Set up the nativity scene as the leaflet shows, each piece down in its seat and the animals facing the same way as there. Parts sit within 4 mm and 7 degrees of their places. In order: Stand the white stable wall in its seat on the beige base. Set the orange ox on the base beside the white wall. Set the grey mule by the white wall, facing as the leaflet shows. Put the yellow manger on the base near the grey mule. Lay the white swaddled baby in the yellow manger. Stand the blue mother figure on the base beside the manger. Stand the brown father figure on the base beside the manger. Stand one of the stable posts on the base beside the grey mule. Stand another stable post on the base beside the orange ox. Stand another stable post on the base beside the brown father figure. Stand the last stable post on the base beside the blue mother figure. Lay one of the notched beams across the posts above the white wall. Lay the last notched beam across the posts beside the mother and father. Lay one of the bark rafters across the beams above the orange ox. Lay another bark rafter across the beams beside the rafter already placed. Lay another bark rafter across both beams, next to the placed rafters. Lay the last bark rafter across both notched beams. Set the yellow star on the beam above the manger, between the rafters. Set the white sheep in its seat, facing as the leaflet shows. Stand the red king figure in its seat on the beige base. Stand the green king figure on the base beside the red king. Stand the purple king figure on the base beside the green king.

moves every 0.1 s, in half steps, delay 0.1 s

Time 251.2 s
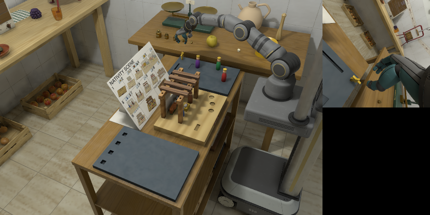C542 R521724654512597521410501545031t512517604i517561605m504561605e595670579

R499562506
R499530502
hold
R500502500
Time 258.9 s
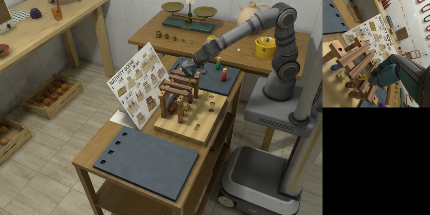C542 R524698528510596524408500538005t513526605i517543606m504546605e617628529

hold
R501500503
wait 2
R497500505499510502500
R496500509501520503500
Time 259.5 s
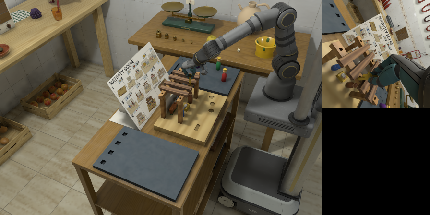C542 R524698529510597524408500538005t513527605i517543606m504546605e617628529

R494500513500528504500
R496500513500530504500
R497502510501522503500
R499500506
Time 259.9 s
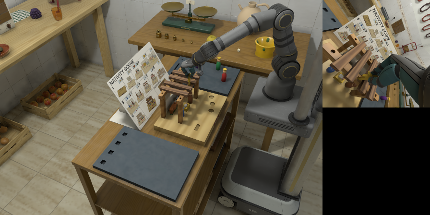C542 R524699530512597522415498552005t513527605i517543606m504546605e614629529

Rt500503499i500501499
hold
hold
hold
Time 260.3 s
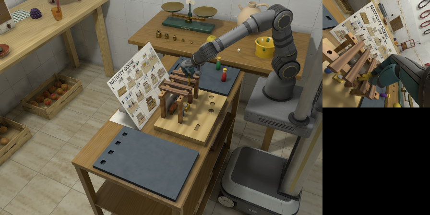C542 R524699530512597523416498555005t512527604i517543606m504546605e613629529

hold
R499500502499500502500
R499502502
R499506502501500503500
R502510501
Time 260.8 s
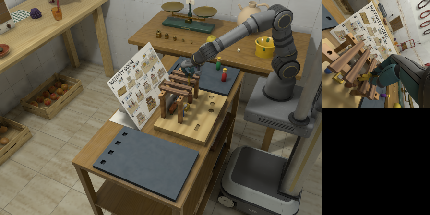C542 R523699530511597523416497555005t512527604i517543606m504546605e613629529

R502514501
R499518502
R499518502
R499518502
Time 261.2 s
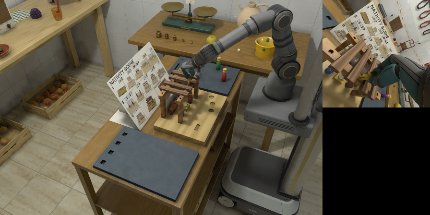C542 R524701530511597523416496555005t512527604i517543606m504546605e613629528

hold
hold
hold
hold
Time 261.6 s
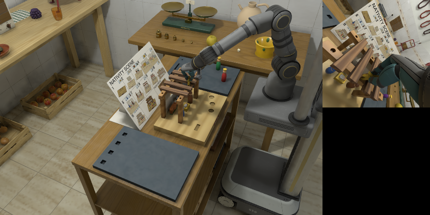C542 R523703530511597523416496555005t512527604i517543606m504546605e612629528

Rt500501500
Rt499500500i500501500
Rt500499500m500501500
Rt500498500i500502501m500502500
Rt501498500i500504501m500503500
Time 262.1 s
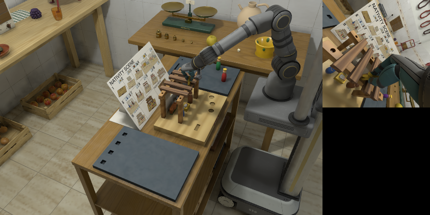C542 R523703530511597523416496555006t512525605i517542605m504546605e612629528

Rt501498500i500505501m500504500
R501500503t501493500i500515501m500509500
Rt500495500i500515500
Rt500498500i500513500m500506500
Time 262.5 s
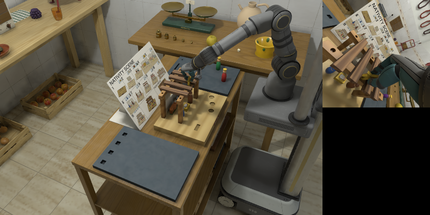C542 R523703530511597523416496555017t513521605i517549607m504553605e612629528

Rt500502500i501505499
hold
hold
R499498502
R499492502
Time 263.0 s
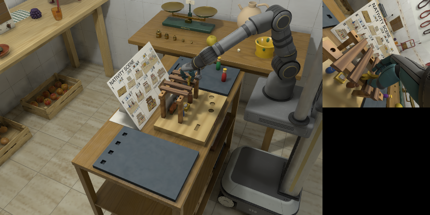C542 R524703530511597523416496555023t513521605i518557606m504557605e612629528

R499482502
R501468503
R501462503
R501464503
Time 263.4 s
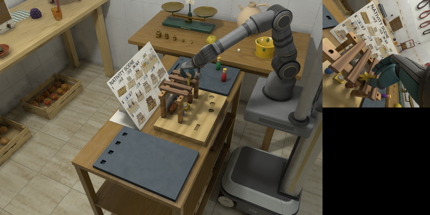C542 R523700530511597523416496555023t513521605i518557606m504557605e613629528

R499474502
R500484500
hold
hold
